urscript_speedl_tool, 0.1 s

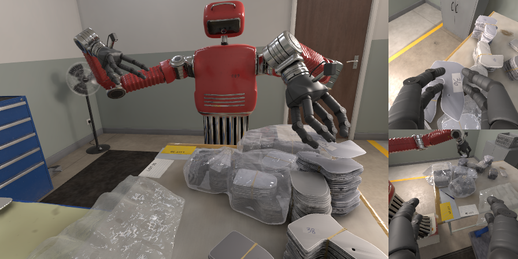R -232 79 865, 75 55 -37, -44 -2 -90, 126, tips 18 -74 147, 18 74 147, -18 74 147, -18 -74 147. L 285 201 477, 28 77 -58, -90 0 -44, 30, tips 18 23 147, 18 -23 146, -18 -28 147, -18 27 148. Camera 382, -2 33 94, 100 6 0

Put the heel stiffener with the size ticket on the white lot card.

speedl(in_tool([0.000, 0.000, 0.000, 0.00, 0.00, 0.00]), a=5) # right
rq_move(0) # right
set_thumb([0.000, 0.000, 0.000]) # right
set_index([0.000, 0.000, 0.000]) # right
set_middle([0.000, 0.000, 0.000]) # right
set_ring([0.000, 0.000, 0.000]) # right
speedl(in_tool([0.000, 0.000, 0.000, 0.00, 0.00, 0.00]), a=5) # left
rq_move(192) # left
set_thumb([0.000, 0.000, 0.000]) # left
set_index([0.000, 0.000, 0.000]) # left
set_middle([0.000, 0.012, -0.003]) # left
set_ring([0.000, 0.000, 0.000]) # left
